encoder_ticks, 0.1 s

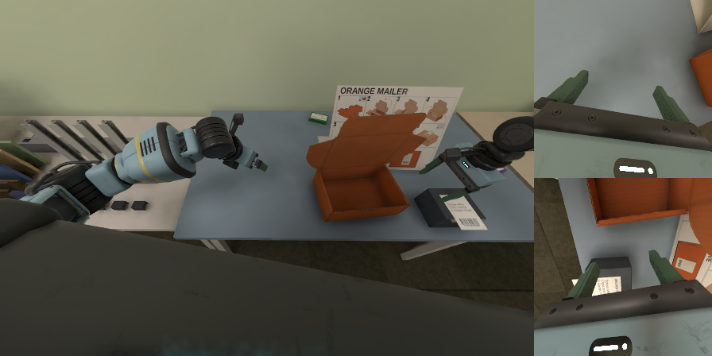R joints 125 59 -120 84 103 -66 -92, 541 -426 894, 6 10 -99, 92 37 9, 84. L joints 76 39 -63 112 44 -78 42, 540 142 885, 47 -20 -86, -37 -93 1, 110. Torso joints 438. Base. Head 10 55. Camera 168 13 1338, 56 10 -82, 18 -98 0
3468,2723,683,2999,3219,1298,997,84,2910,2493,1333,3322,2550,1161,2526,110,438,0,0,2048,2165,2673

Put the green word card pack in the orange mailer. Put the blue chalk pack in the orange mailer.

3474,2738,672,2970,3267,1300,1167,91,2897,2613,1357,3317,2655,1279,2342,110,437,0,0,2048,2165,2673
